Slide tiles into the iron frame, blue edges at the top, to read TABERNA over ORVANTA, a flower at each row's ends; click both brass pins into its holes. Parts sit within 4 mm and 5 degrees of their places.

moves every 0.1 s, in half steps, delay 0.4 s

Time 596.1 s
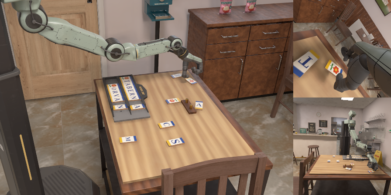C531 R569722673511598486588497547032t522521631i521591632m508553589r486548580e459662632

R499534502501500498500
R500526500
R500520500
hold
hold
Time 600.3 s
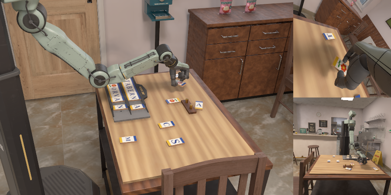C531 R547720648515598491565496576019t522530629i523581631m508554576r486552567e442688611

Re494474498
Re494470498
Re494468498
Re494466498
Re496464499
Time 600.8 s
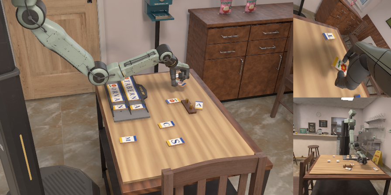C531 R548720648515598491565497576019t522530629i523582631m508554578r486551569e440682611

Re496462499
Re496462499
Re497464500
Re498468499
Re500470500
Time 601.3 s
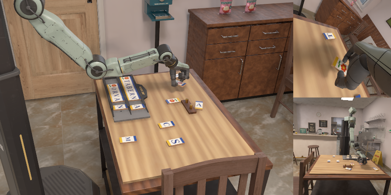C531 R548720648515598491565497576019t522530629i523582631m508554578r486551569e439674611

R500498500e500474500
Re500480500
hold
Re500490500
hold
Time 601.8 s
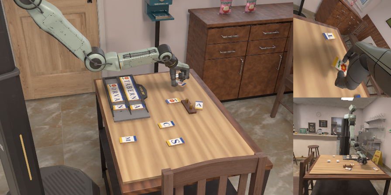C531 R548720648515598491565497576019t522530629i523582631m508554578r486551569e438663611

hold
hold
hold
hold
R489498487500494500500
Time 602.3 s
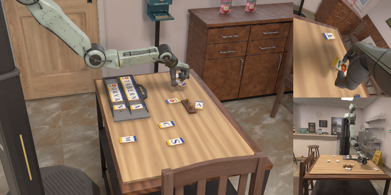C531 R548720648515598491565497576019t522530629i523582631m508554578r486551569e438661611

R477496471500488500500
R457496447500478500500m500499501r500500501
R442496426500470500500
R432500414499466502500t500503498i500494497m500500499r500500499
R428500409499462502500t501504498i501494497
R426500405500462503500i501493497m500501498r500501498
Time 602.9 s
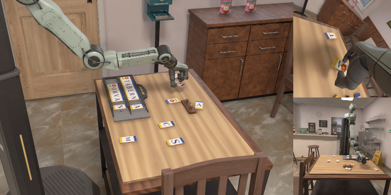C531 R545720645516598492562497579019t522530629i523582631m508554578r486551569e436663609

R426500405500462503500t500505498
R425500406500462503500t500506497i501492497m500500499
R426500407498462503500m500500499
R427502406498462503500
R427502406499462504500
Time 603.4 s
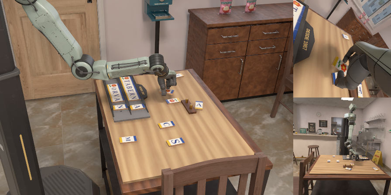C531 R525719619519598498530496595019t523530629i523581630m508554577r486551568e424671595

R430508410499464504500
R435514419498466503500
R453514439498474503500
R471512462499484502500
R486506482499492502500
